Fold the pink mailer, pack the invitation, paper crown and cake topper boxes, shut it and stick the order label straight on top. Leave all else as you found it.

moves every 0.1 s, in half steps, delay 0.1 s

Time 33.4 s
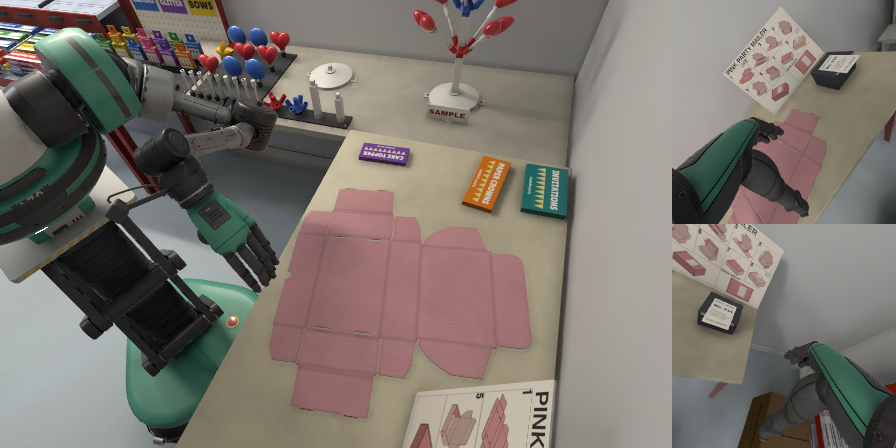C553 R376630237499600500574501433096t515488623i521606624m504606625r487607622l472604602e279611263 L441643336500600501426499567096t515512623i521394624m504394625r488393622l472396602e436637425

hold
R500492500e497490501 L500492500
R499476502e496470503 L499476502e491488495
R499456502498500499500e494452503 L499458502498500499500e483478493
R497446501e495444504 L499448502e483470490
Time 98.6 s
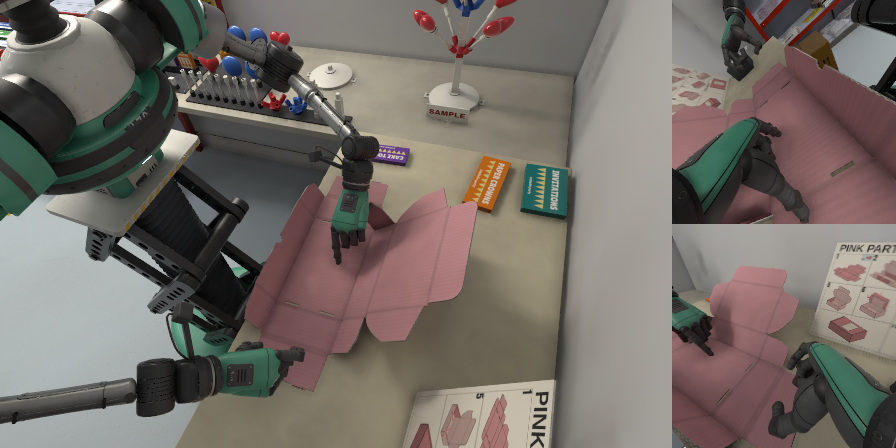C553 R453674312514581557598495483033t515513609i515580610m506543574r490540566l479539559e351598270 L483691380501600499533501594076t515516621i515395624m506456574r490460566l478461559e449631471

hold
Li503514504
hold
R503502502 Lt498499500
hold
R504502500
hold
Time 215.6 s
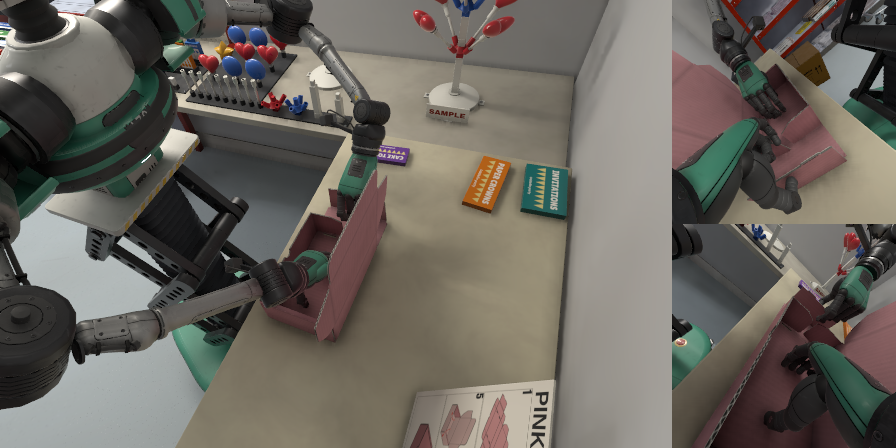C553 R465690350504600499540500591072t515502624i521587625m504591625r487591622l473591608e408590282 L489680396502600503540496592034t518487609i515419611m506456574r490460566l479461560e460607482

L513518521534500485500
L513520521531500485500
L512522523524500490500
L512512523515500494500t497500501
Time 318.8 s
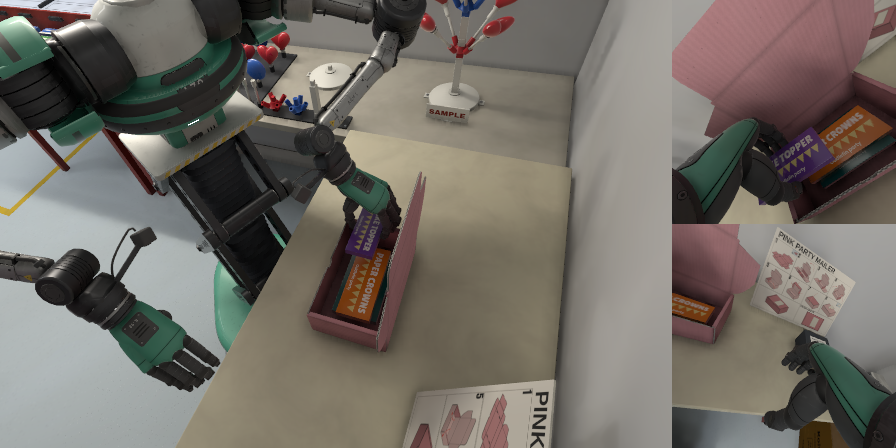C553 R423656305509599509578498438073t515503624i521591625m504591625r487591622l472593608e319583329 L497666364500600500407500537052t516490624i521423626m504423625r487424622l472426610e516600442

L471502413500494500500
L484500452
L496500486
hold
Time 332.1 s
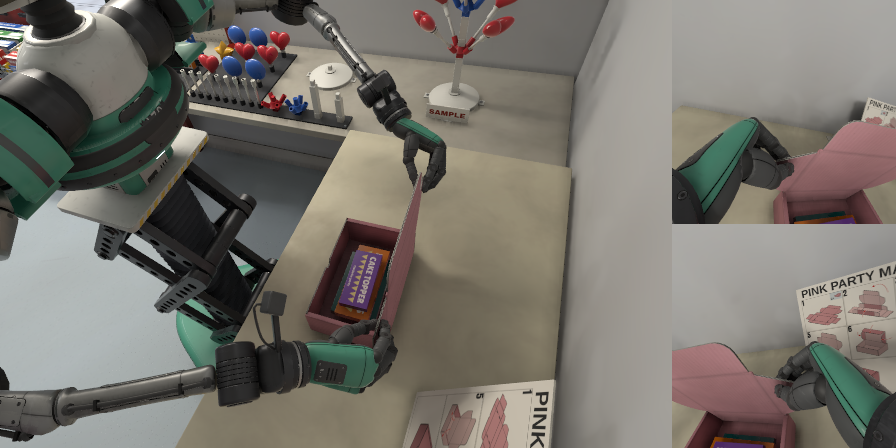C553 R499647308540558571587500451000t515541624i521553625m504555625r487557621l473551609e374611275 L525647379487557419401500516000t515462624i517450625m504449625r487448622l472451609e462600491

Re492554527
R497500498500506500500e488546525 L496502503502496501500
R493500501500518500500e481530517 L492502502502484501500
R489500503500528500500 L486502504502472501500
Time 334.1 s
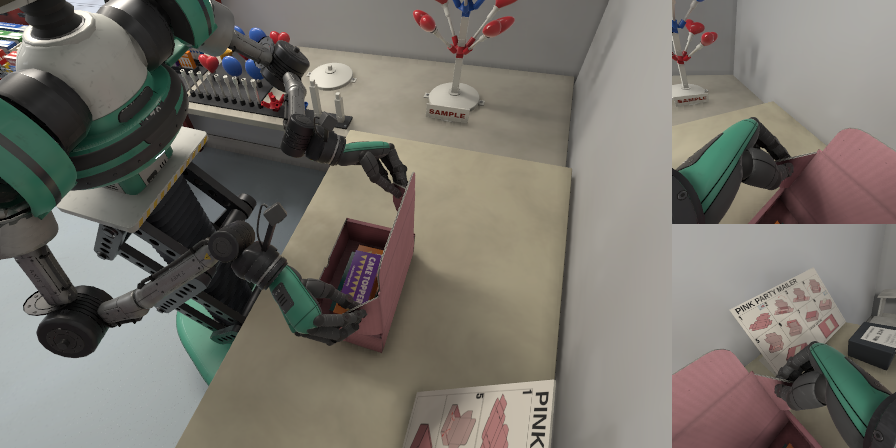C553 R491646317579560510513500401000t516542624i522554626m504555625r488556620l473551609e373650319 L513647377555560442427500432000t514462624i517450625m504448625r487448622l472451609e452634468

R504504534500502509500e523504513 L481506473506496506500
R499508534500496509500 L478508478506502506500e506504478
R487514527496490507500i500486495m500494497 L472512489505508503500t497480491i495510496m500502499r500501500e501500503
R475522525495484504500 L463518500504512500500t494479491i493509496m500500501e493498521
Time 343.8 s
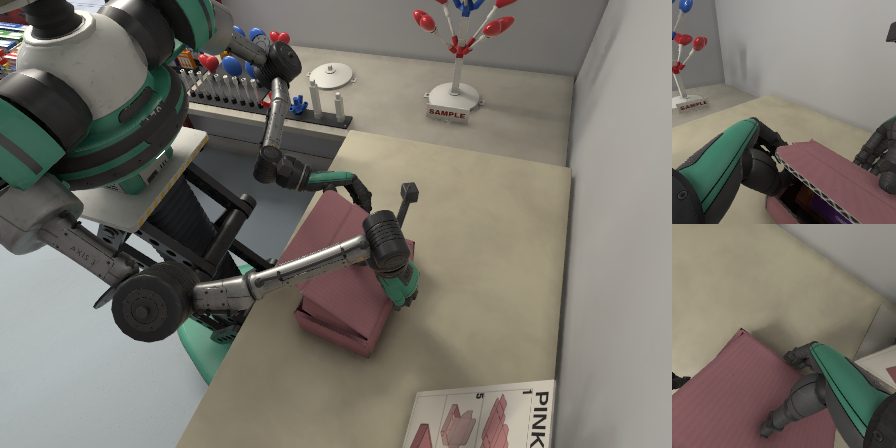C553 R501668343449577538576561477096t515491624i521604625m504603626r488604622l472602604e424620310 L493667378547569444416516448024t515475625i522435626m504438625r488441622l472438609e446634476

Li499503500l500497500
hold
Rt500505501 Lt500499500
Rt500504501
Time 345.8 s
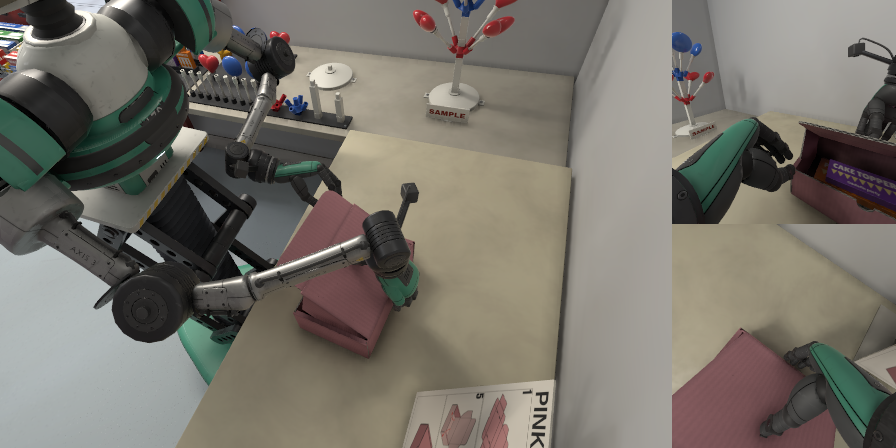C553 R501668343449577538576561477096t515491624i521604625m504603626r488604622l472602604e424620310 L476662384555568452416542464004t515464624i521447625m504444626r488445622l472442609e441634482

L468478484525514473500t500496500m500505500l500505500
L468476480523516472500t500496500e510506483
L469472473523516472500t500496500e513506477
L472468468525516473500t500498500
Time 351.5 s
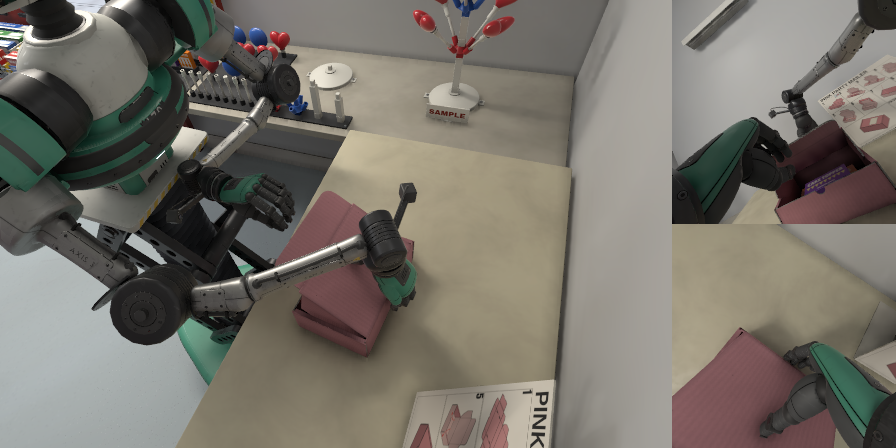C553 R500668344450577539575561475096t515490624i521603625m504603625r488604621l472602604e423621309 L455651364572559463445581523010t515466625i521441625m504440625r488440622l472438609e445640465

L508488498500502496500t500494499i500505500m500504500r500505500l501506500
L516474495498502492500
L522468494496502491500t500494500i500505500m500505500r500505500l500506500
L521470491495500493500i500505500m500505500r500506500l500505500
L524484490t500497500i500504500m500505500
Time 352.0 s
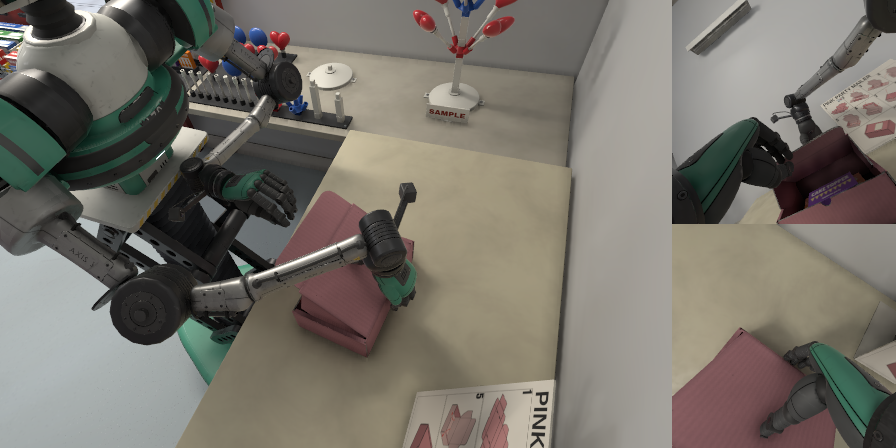C553 R500668344450577539575561475096t515490624i521603625m504603625r488604621l472602604e423621309 L458646363574555461449583522000t515460624i521446626m504445625r488445622l472444609e447639465

L525496489497500496500i500502499m500501500e516492493
L518502492t501491497i500505498m500501499
Rt500499500 Lt502485495i499508497m500502499
Lm500503499
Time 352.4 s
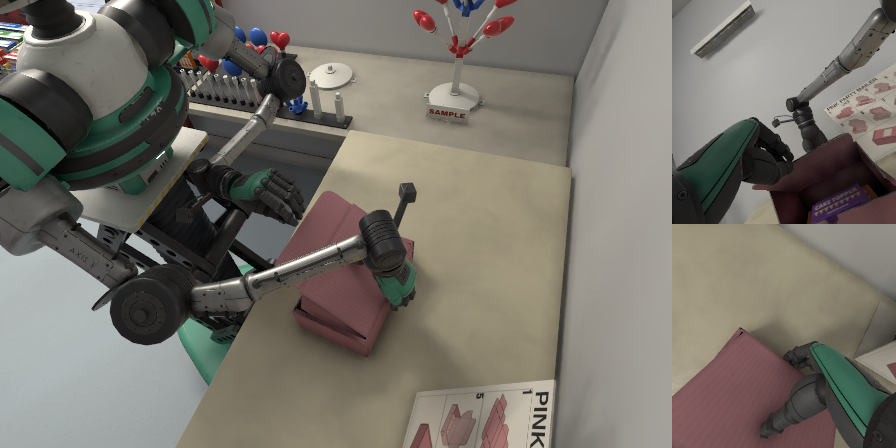C553 R500668344450577539575561475096t515490624i521603625m504603625r488604621l472602604e423621309 L462645361575553460451585521000t515457624i521448625m504448625r488449622l472447609e449638464

Lt501497499i499504499m500501500
Li500504499m501500500
Rt500501500 Lm501500500
Lt501497499i500503499
R499500502 L503504495
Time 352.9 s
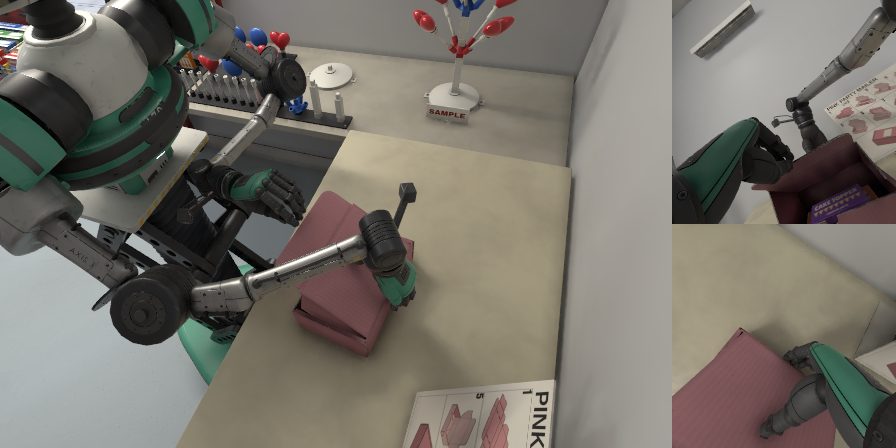C553 R500668344450577539575561475096t515490624i521603625m504603625r488604621l472602604e423621309 L462645361575553460451585521000t515457624i521448626m505448625r488449622l472447609e449638464

R496500503 L506508490m499500500
R496500503500502500500 L505514491
L504520497
L503526499
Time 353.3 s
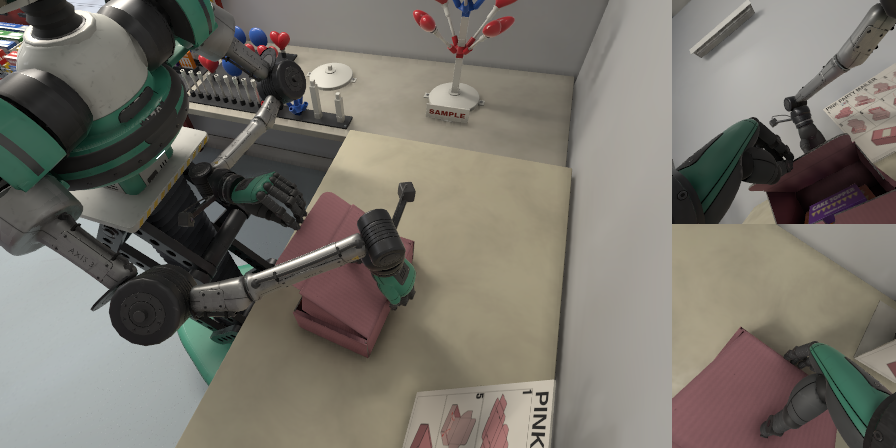C553 R499668344451577540575561474096t515491624i521605624m504605625r488604621l472602604e422621309 L462647360575553460451585520000t515458624i521448626m504450623r488449622l472447609e449638463

L504526500t501490497i499506498m500500501
Ri499497501m500497501 L505528498t502484494i499510496m500501500
Rm500496501 L507528499t502483493
Rm500495501 L507520499i499510496
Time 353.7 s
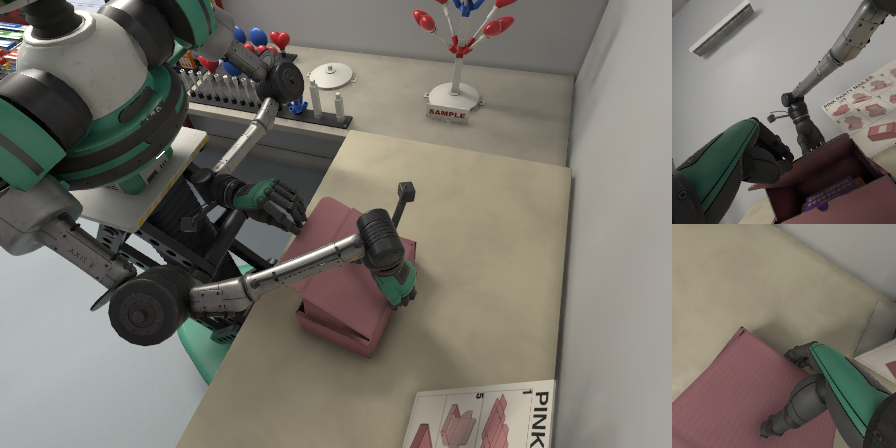C553 R500668344451578540575560474096t515491624i521607624m504608624r488606621l472602604e422621309 L462651360575552460451585520000t514456624i521449626m504452622r488449622l472447609e447639464

Ri500494502m500494501
Ri500493502m500493501r500497501
Rm500492501
Ri499492502m500491502
L510508499501500498500
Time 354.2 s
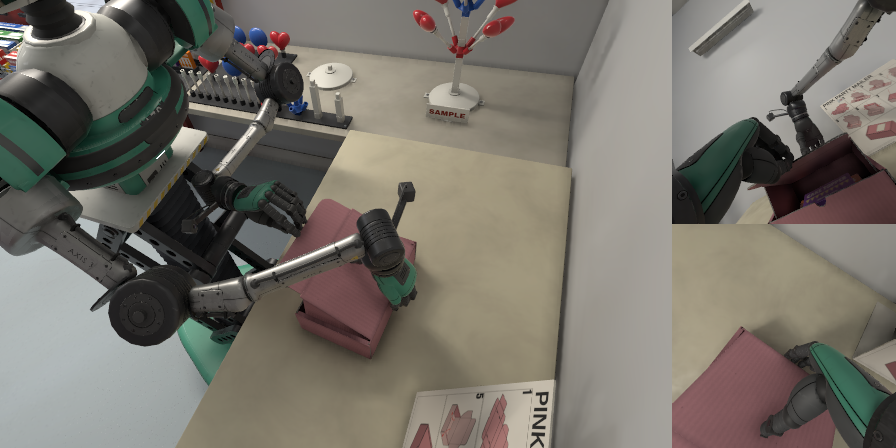C553 R500668344452578539576560474096t515491624i521606624m504607624r488605621l472602604e422621309 L461652360575553460451585521000t514456624i521449626m504452622r488449622l472447609e447639464

Rm500491502r499497501 L511510497498500495500
Ri500492503m500490502 L514512496497500489500
R493502505i500491503 L516512495493500487500
Rm500489502 L519512495495498488500
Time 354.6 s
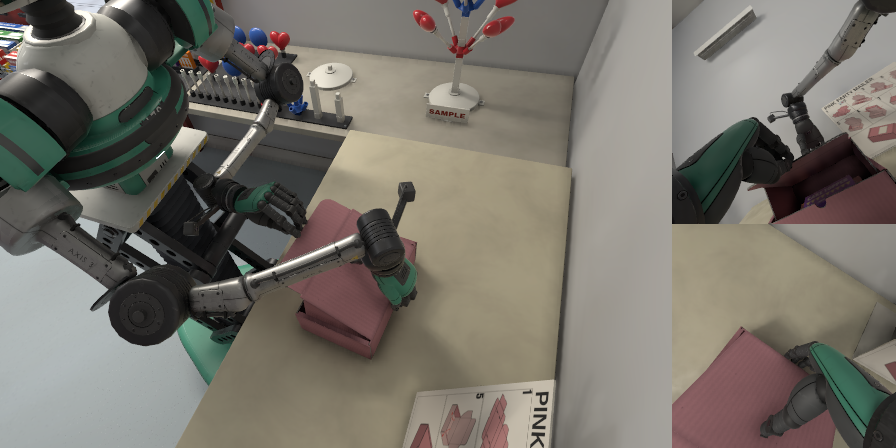C553 R500668343452578539576560474096t515491624i521606624m504607625r487606621l472602604e422621309 L462652360578547458457588519000t514456624i521448626m504452622r488449622l472447609e447639463

Ri500489503m500488502r500496501 L519512495496498491500
Rm500487502 L522512494497498494500
R489504508i499488503m500486501r500495501 L522512494
Ri499487503m500485501 L523512492t502486495i499509496r500504500l500504500
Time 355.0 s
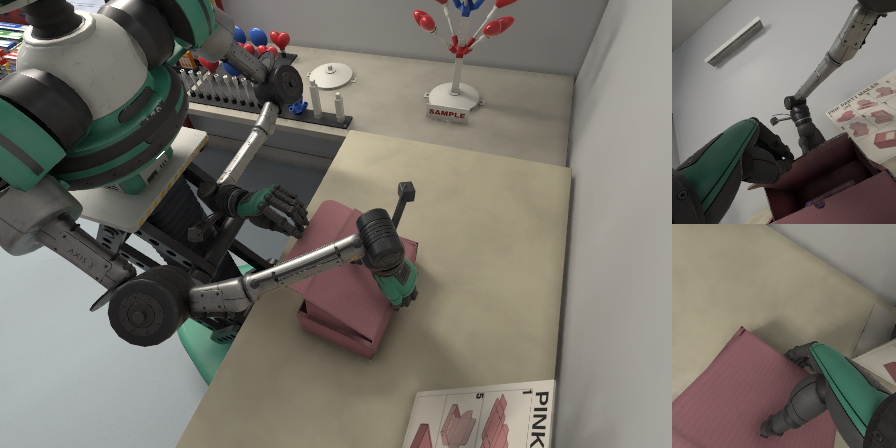C553 R500668343453579539576559473096t515491624i521607624m504608625r487606621l472602604e422621309 L462653360580542457461591516000t514456623i521448626m504452621r488449622l472447609e447640462

Ri499485503r500494501 L522512494t502491497i499506497m500498502
R486502508i500484504m500483502 L522510494t501494498i499505498m500497503
Ri500482504m500483502r501493501 L519506495501500498500t501492497m500497503r500499499l500497500
Rm500482502r501493502 Lt501493498
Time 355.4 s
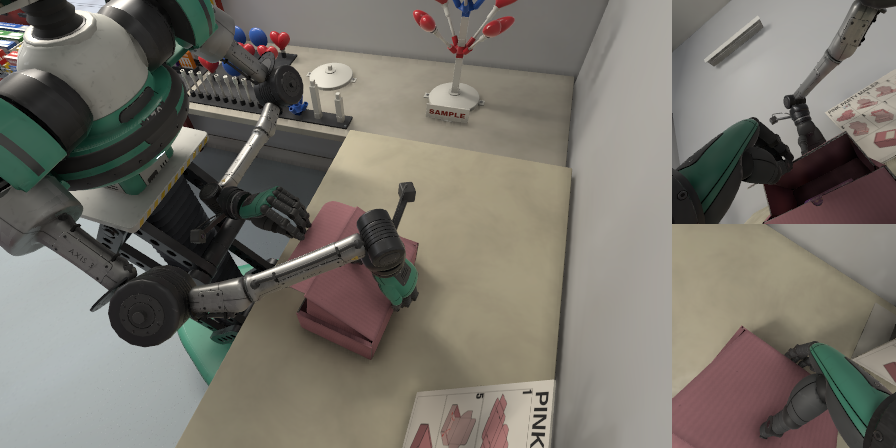C553 R500668343452578539576560474096t515489623i521606624m504607625r487605621l472602604e422621308 L463654359580543457461590516000t515457624i521448626m504453621r487451622l472450609e447640462

Rm501482502 L518504496
Ri499484504m501482501
Rt499504501 Lt501491497r500501500l500501500
Rm500483501 Lt501492497l500504500
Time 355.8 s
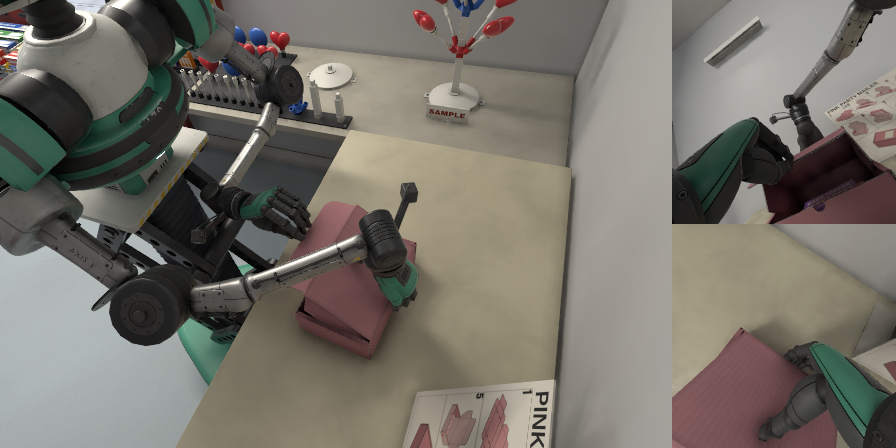C553 R500667343451577540575561474096t516487622i521603625m504604625r488603622l472602604e423620309 L463654359580543457461590517000t515458624i521449625m504453621r487450621l472447610e447640462

Rt499506501
R487508511t499507502i500486503r500497500
Rt499508502r500498500
Rt499509502 L516506495502498501500e510496494
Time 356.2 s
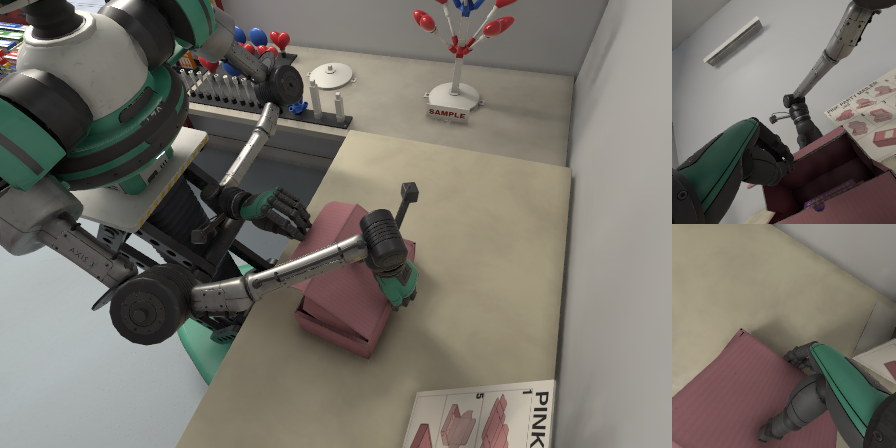C553 R500667343451577540575561474096t516486622i521602625m504603625r488602622l472602604e423620309 L463654359580543457461590517000t515459624i521449625m504454621r487451621l472451610e447640462

Rr500499500 L516516495504498509500
Rt498508502m501486501 L519526495507498516500
Rr499500500 L522528494510498519500
L523526492512500520500r500499500l500496500
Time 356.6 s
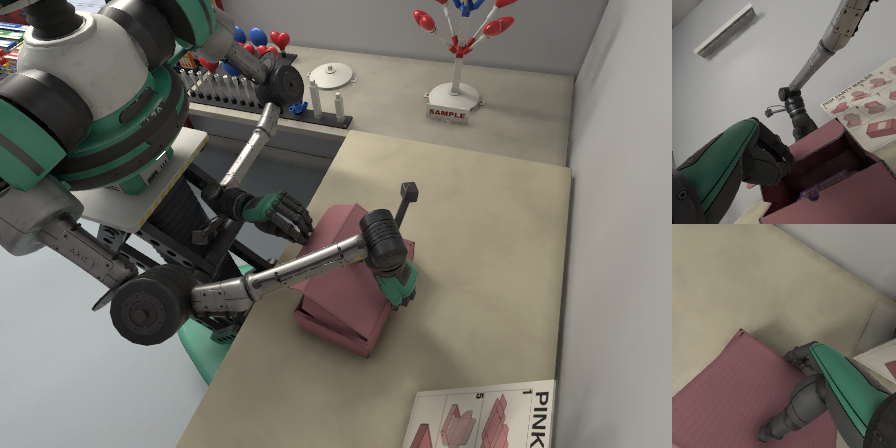C553 R500668344450577540574562474096t516486622i521600626m504600626r488601622l472602604e423621309 L465659359575552460452585520000t514459624i521449625m504451624r487451621l472451610e447640462

Rr500503500 L524522490512500520500t501491498i500504499r500501500l501500500
Rm500493500 L525518489511500522500t501490497
Rt498508501i500493501m500495499 L527514488512500523500t502488496i500504498
Rm500498500 L528510486512502523500t502490497r500499500l500497499
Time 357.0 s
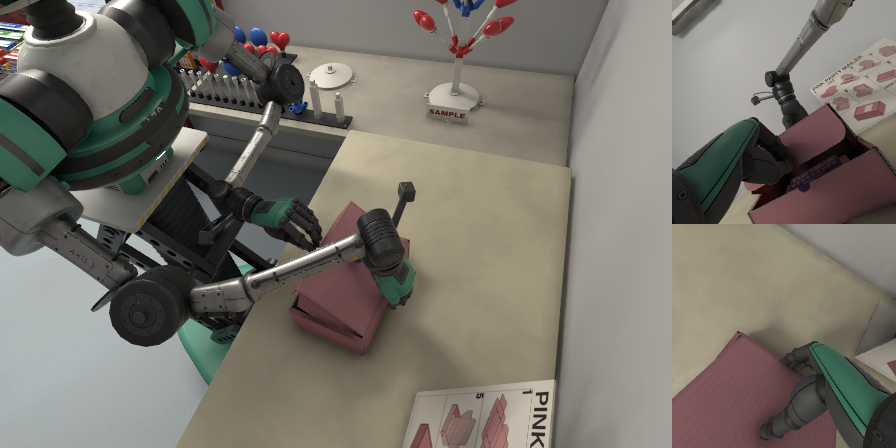C553 R499668344450577540575561474090t514490623i521595627m505595626r488604622l472602604e422621309 L469664357566566465439575527000t514458624i521451625m504449624r487452621l473451610e448639462

Ri500495501m499500500 L531508485512502523500t502489497m500501500e518488492
Rt500503501i500496501m500502500 L528506486510500519500t503489496i499505498
Rm500503500 L520504493507500513500t502488496
Ri499496501m500504500 Lt502487495i499508497m500499500
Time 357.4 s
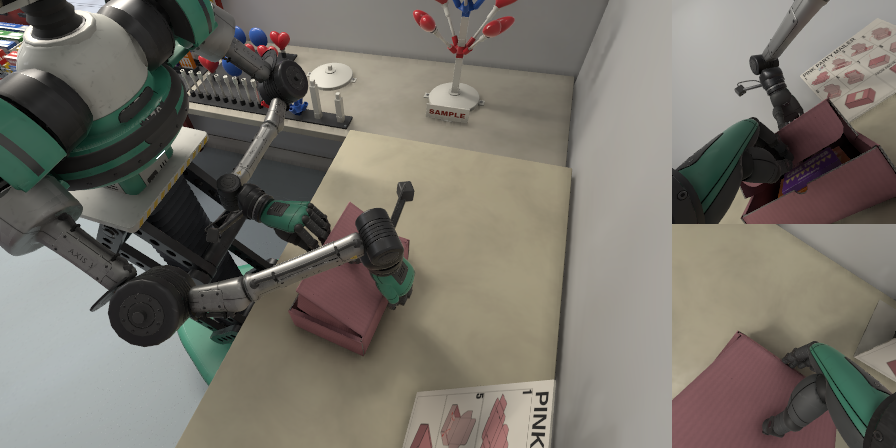C553 R499668344451577540575561474087t514495624i521597627m504598626r488604622l472602604e422621309 L473665355557576469431565531000t514457624i521448625m504451624r487451621l473447609e450638461

Rt501500500m500504500 L508502498t502486495m500500499r500500499
Ri499496501m500504500 Lt502492497i500505498m500499500
Rt502499499i500497500m500503499 Lt501497498i500502499m500497501r500499500
Rt502499500i500498500m500502499
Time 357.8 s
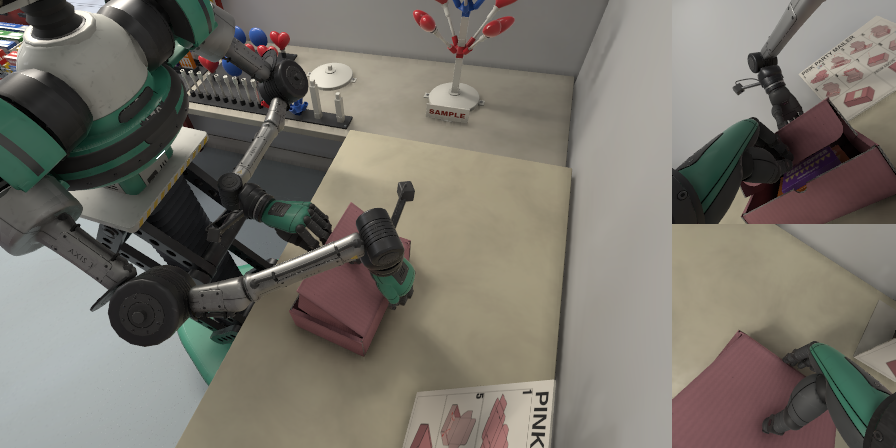C553 R499668344451577540575561474089t514495624i520597627m504602626r488604622l472602604e422621309 L473665355557576469431565532000t514457624i521448625m504452623r487451621l472447609e451638461

Ri500499500
Rt502501501i500501500m500501500 Lt501496499
Ri500502499
Rt503500500i501503499
Ri501503499
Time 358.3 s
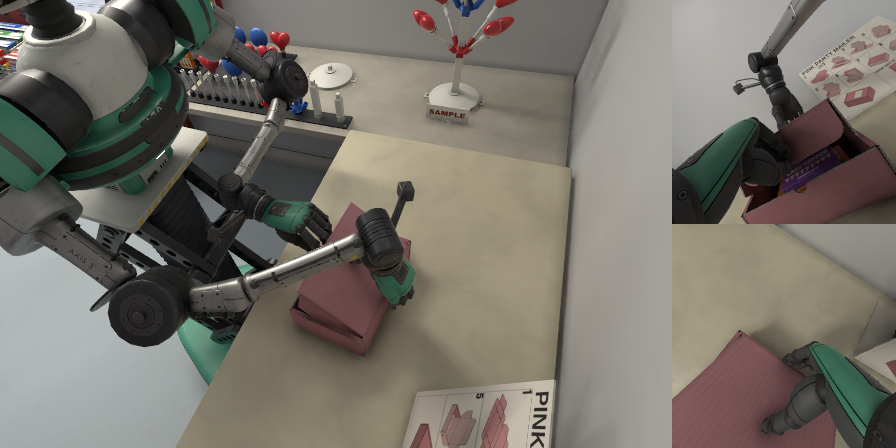C553 R499668344451577540575561474091t515495624i521598626m504604625r488604622l472602604e422621309 L473665355557576469431565531000t514458624i521448625m504452623r487450621l472447609e451638461

Ri501504499 L505502498
R496508503498500495500i500505498 L502506501
R495512504496500491500i500505498 L498512503
R494514503493502487500 L495512504
R493512505492502486500i500503499e476510482 L495510504
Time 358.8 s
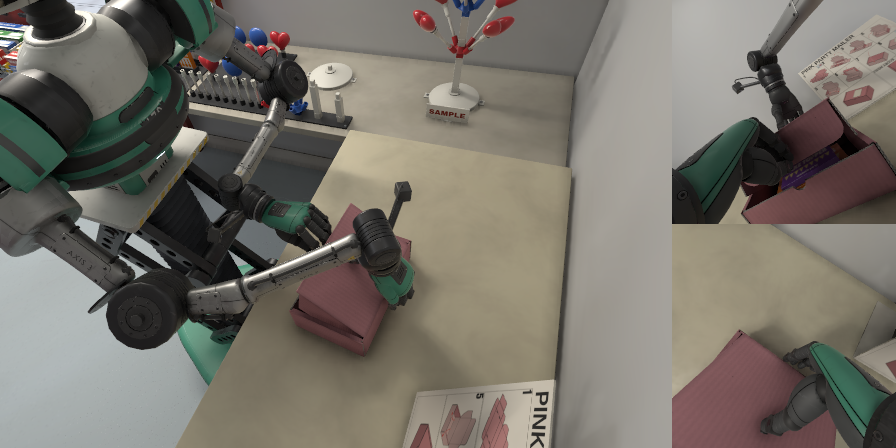C553 R499669344454580539577558473094t516493624i521600626m504604625r488604622l472602604e420623307 L472667356557576469430564532000t514458624i521448625m504452623r487450621l472447609e450638462

R492512507491504483500 L496508503
R492510507491504483500 L499508502
R491512508491504483500 L499508502
R491514508491504483500 L499508502
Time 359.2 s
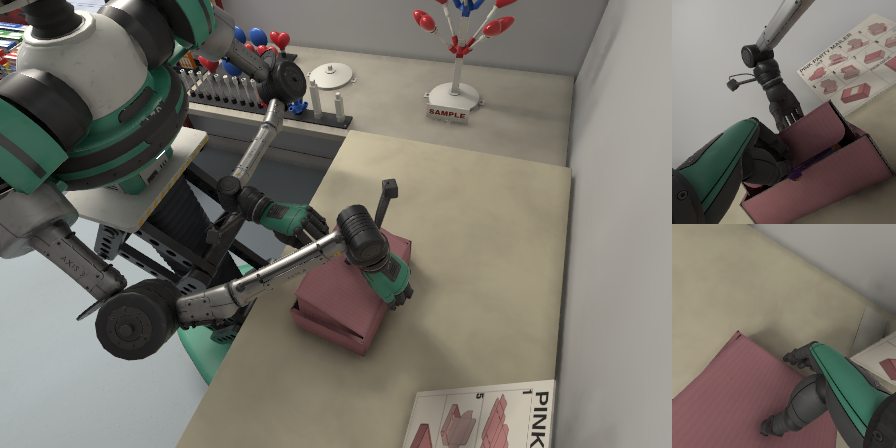C553 R498670344462586535582549469094t515493623i521600626m504604625r488604622l472602604e416624304 L470669356556577469430564532000t515458624i521448625m504453623r487450621l472447609e449638462

R491514508491502483500i500503499 L502508501m499495502
R491514508493502484500 L502506501
R492514507495502488500 L503502499
R493514505496502491500
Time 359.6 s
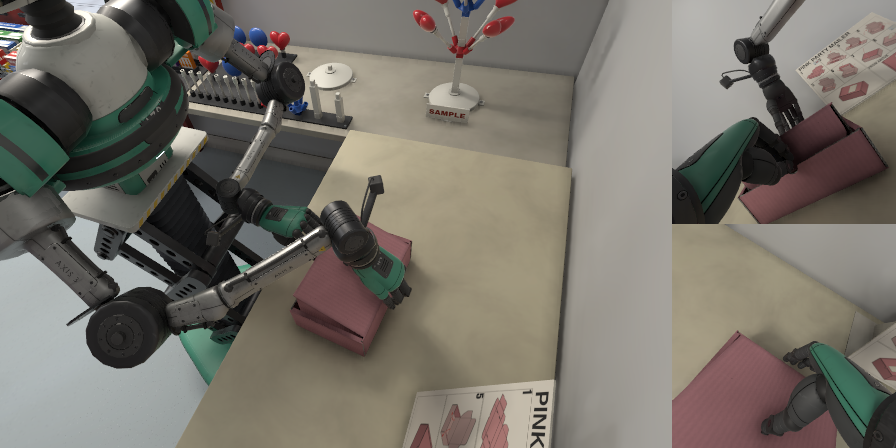C553 R498670345471590532586539466093t515494624i521601626m504604625r488604622l472602604e413626302 L469671357556577469430564532000t515459624i521448625m504454623r487450621l472447609e448639462

hold
hold
Rt503500500
hold
hold
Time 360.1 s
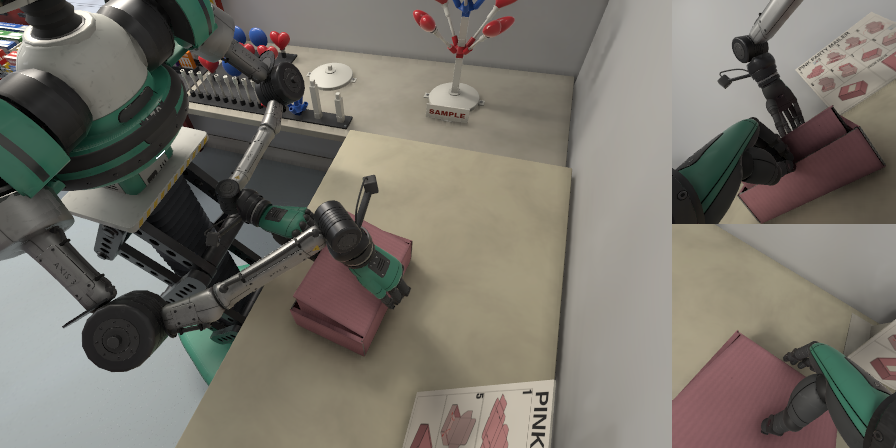C553 R498670345473591531586537466094t515494624i521602626m504604625r488604622l472602604e412626302 L469671357556577469430564532000t515459624i521448625m504454622r487450621l472447609e448639462

hold
hold
hold
Lt501496499
Lm499493503
Lt501496498
Rt503500500
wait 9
L496490503
R496512507497502496500 L485484510
R492512509494504490500 L478482515
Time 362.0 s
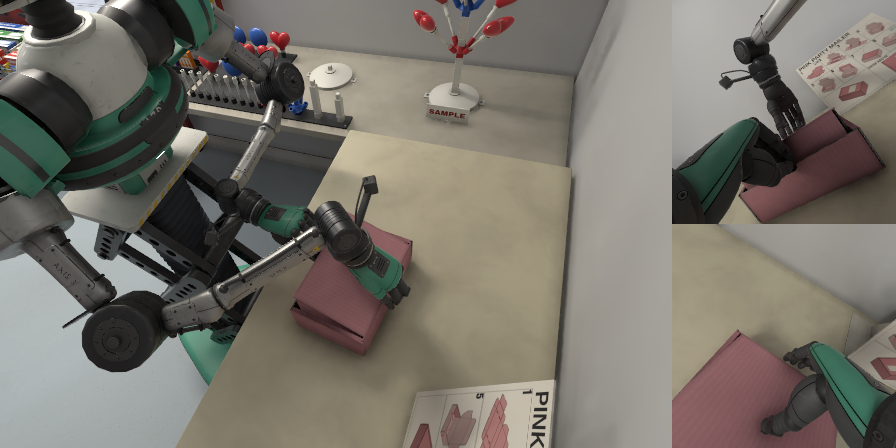C553 R497671345473591531586537465094t516494623i521602626m504604625r488604622l472602604e412626302 L468670358556577469430564532000t515458623i521449625m503450624r487450621l472447609e448639463

R492508509491508483500 L476486514m500497501e501498507
R491508508490508481500 L483490509
R492510507490506481500 Lm500501500
R494510506491504483500 Lm500501500
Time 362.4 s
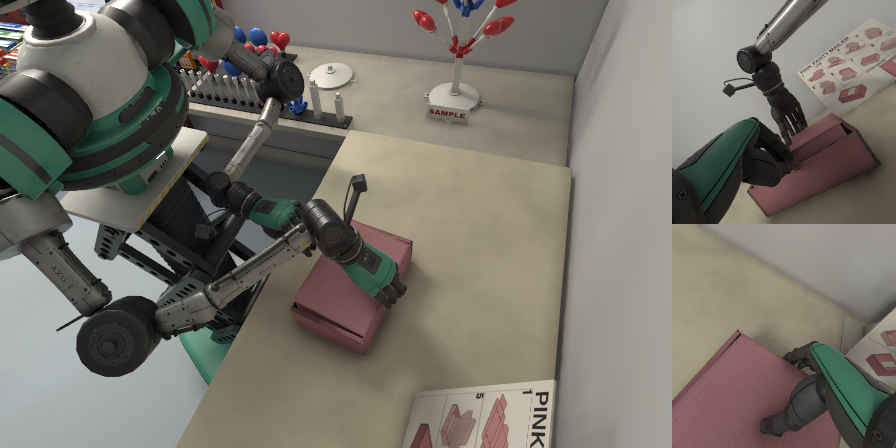C553 R496673346485595527588525460094t517494624i521602626m504604625r488604622l472602604e407629301 L464668359556577469430564532000t514458623i521448625m503447625r487450621l472447609e448639464

R495512504491504483500
R495512504491504483500t501501500
R494512506491504483500
R497510505491502483500t500501500
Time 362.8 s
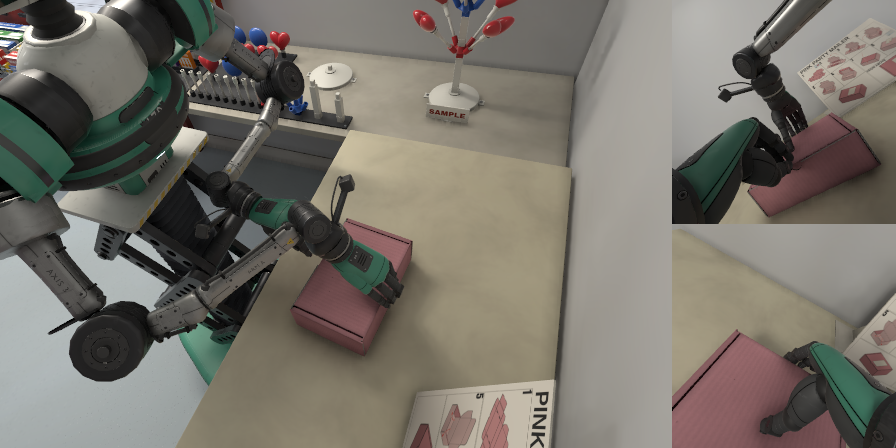C553 R496674347496598521589513457094t516494623i521602625m504604625r488604622l472602604e404631300 L465668359556577469430564532000t514458623i521448625m503448625r487450621l472447609e448639464

R497508505492502486500 Lm501501500
R495512504494502490500
R495516504497502494500t501502501
hold
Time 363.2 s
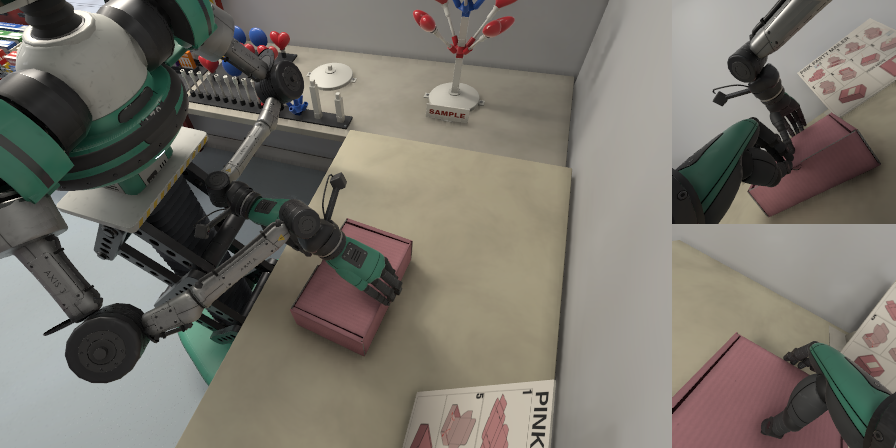C553 R496674347503598518589506456095t515493623i521602625m504604625r488604622l472602604e402631300 L464668360556577469430564532000t514458623i521448625m504448625r487450621l472447609e448639464

R496518503
hold
hold
Rt502501500
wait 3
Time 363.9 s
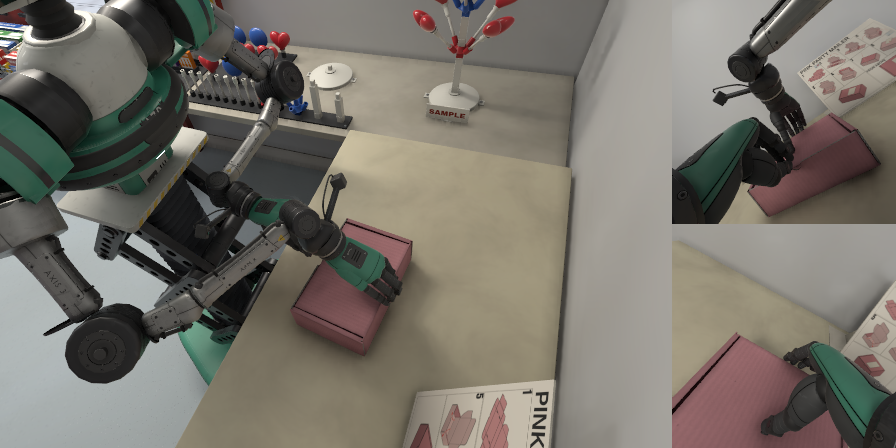C553 R496674347502598519589506456094t515493623i521602625m504604625r488604622l472602604e403631300 L464668359556577469430564532000t514458623i521448625m504448625r487450621l472447609e448639464

hold
hold
hold
hold
hold
Lt501497499
hold
hold
hold
Rt503500500
hold
hold
Rt503501500
hold
hold
hold
hold
hold
Rt503501500
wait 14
Li500502500
hold
hold
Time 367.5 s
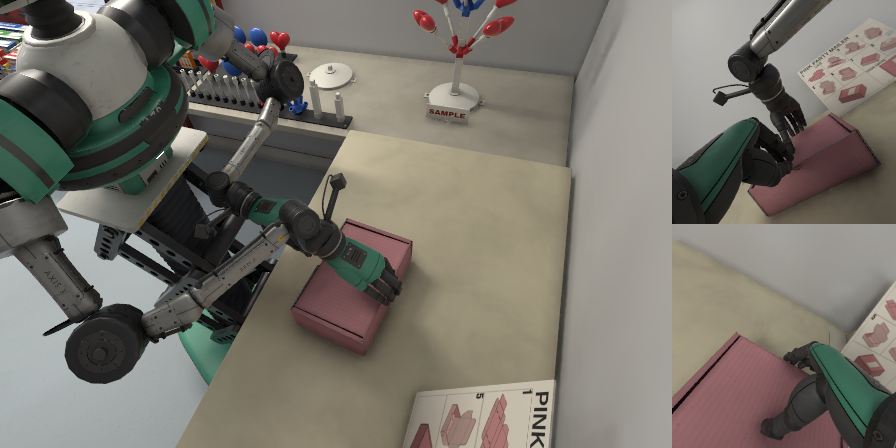C553 R496674347502598519589506456095t516493623i521602625m504604625r488604622l472602604e402631300 L464668359556577469430564532000t514458623i521448626m504448625r487450621l472447609e448639464

hold
hold
hold
hold
hold
hold
Li500503499
hold
Lt502497499
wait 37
R499490502t501510503i500499500m500496500r500498500l500497502
R499464497496502495500t500516502i500493500m500491500r500492500l500493504
R491446483494502490500t499516501i500497500m500488500r500489499l500490504e493484475
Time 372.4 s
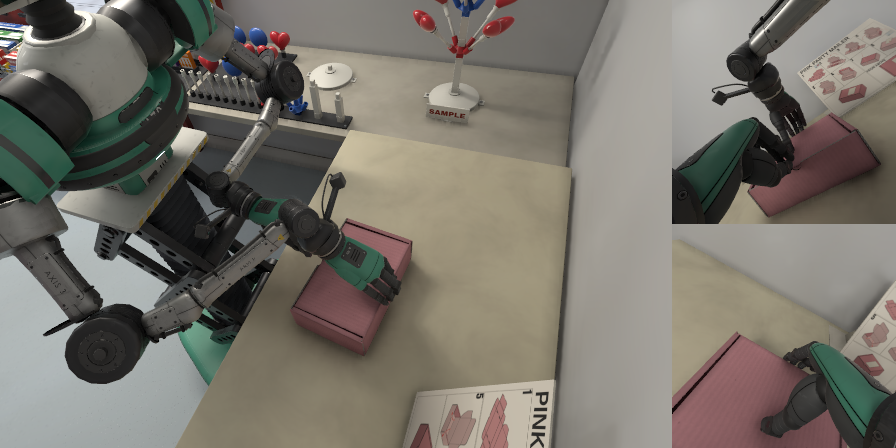C553 R496671347503598518589505455083t516501625i521599626m504600625r488601622l472599605e403631299 L465668360556577469430564532000t514458623i522449626m504449625r487450621l472447609e448639464

R473448466491502488500i500505498m500488500r500490499l501490504
R451464445488504484500t499507499m500488500r500489500l500489502
R436476427484506480500t499507500m500488500r500487500l500489500
R427484418482506479500t500507500m500488500r500488500
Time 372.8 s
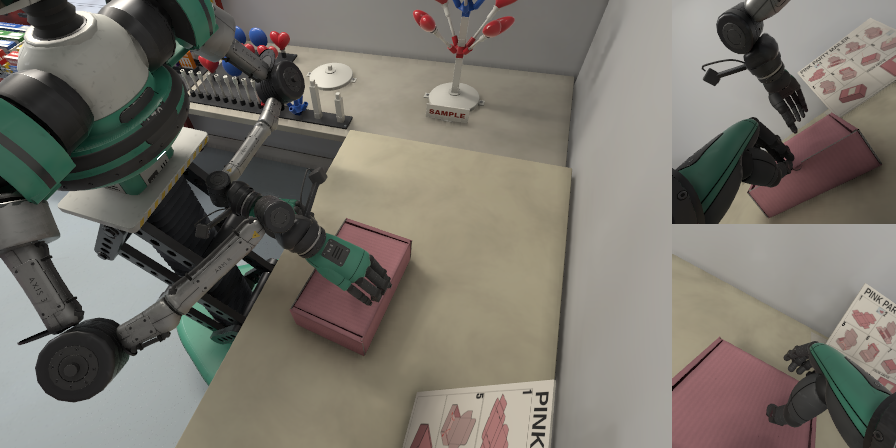C553 R488663336514599510588492453065t515514624i521603625m504584625r488586622l473582610e393628290 L465668360556577469430564532000t514458623i522449626m504449625r487450621l472447609e448639464

R425486417480506478500t500502500m500495500r500490500l500498499
R425488417480506478500t500501500m500495500r500495500l500498500e396444444
R424490416482506479500t500498500i500496501m499500500r500505500l500506500e399430448
R424492416481506480500t501513498i500489502m500496499e404420455
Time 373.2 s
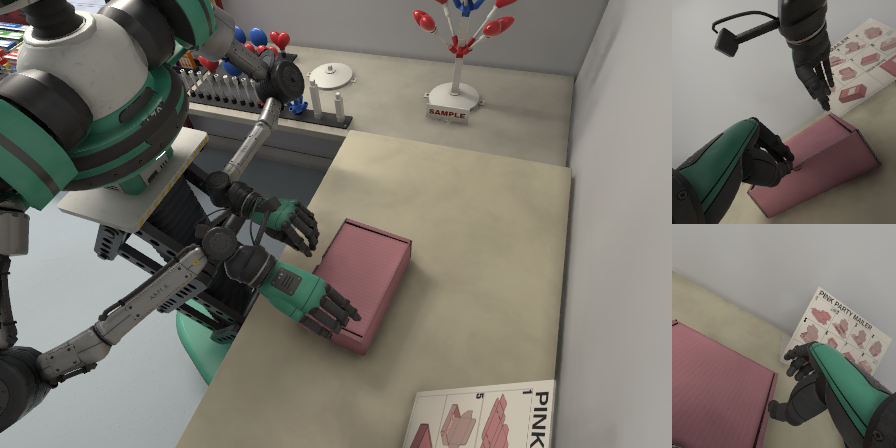C553 R474660319530595496583472452058t515516624i521603625m504577625r488578622l473580609e372617278 L465668359556577469430564532000t514458623i522449626m504449625r487450621l472447609e448639464

R425498417480506479500t500501500i500495501m500498500r500498500l500498500
R428498416479508477500t499500500i500494500r500495500l500495500
R427504418478508474500t499495501i500491500
R427510418476508473500i500490499r500497500l500498500
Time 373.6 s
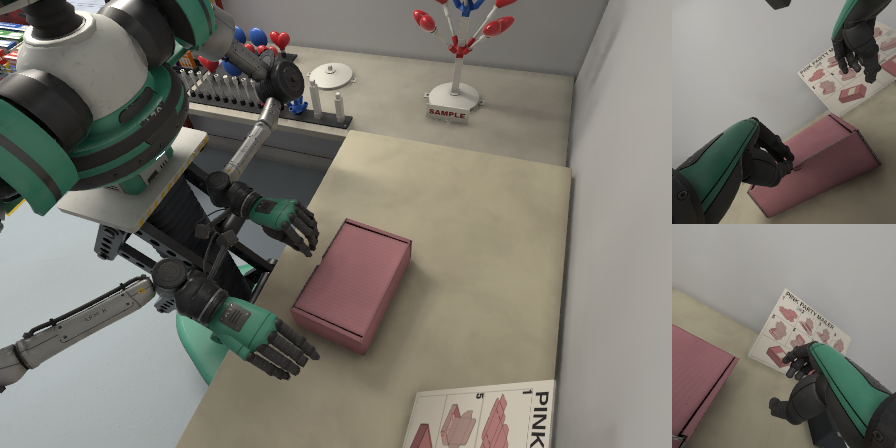C553 R459659301544588481574452453050t515519624i521592626m504575625r488577622l473579609e355600272 L465668359556577469430564532000t514458623i522449626m504449625r487450621l472447609e448639464

R427514418475508470500i500490499
R428516416475508470500i500490500
R428518416475508470500t501505499i500497500m500499500
R429520414475508470500t502520496i500492500m500495499
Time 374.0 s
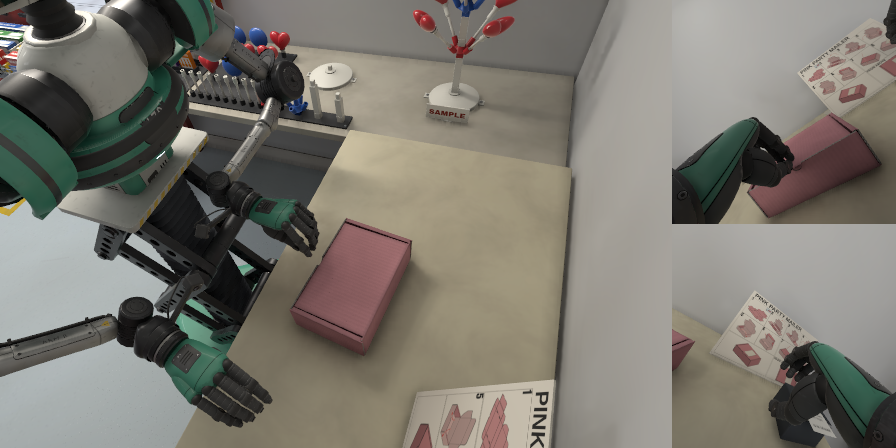C553 R445662284560572465560431459043t515519624i521580625m504575625r488576622l473578609e350589271 L465668360556577469430564532000t514458623i522449626m504449625r487450621l472447609e448639464

R429520414474508469500t500499500i500496500m500501500
R428520416474508469500t499494501i500495500m500502500
R432524421475508470500
R445540435481508476500
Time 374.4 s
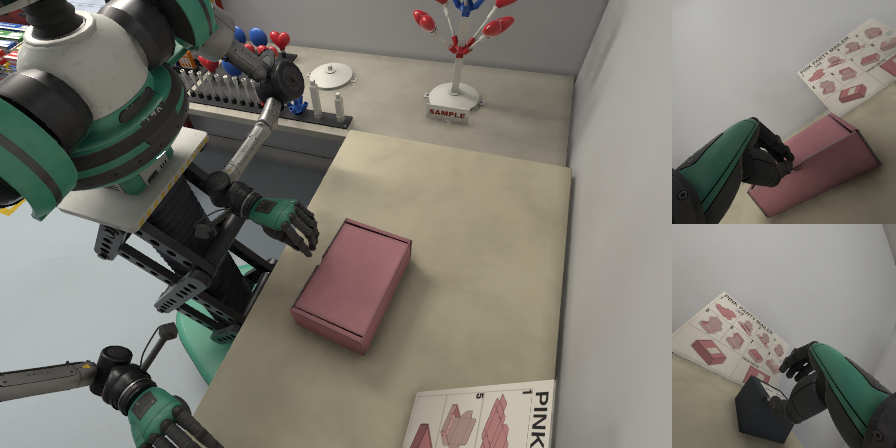C553 R431665266571551451542414471040t515520624i521575625m504575625r488575622l473578609e349591272 L465668359556577469430564532000t514458623i522449626m504449625r487450621l472447609e448639464

R460554452486506483500
R480542475
R493518492497502498500
hold
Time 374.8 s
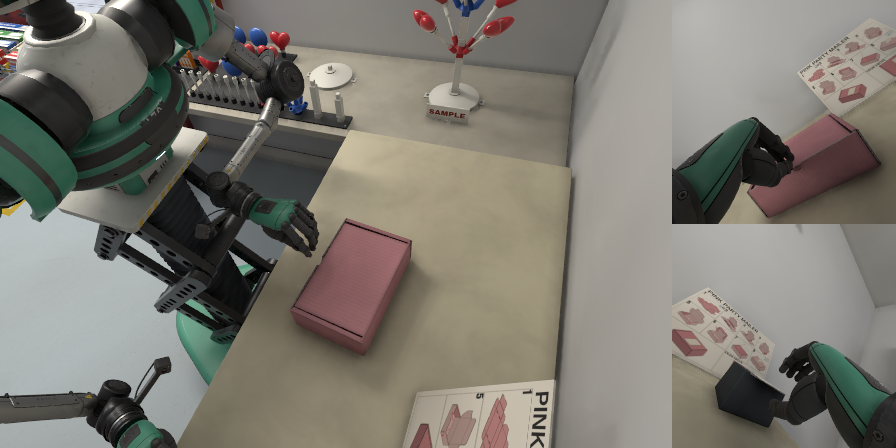C553 R426673259574542447534409475041t514519625i521575625m504575625r488575622l473578609e348601275 L465668359556577469430564532000t514458623i522449626m504449625r487450621l472447609e448639464

hold
hold
R512502491
R523502483
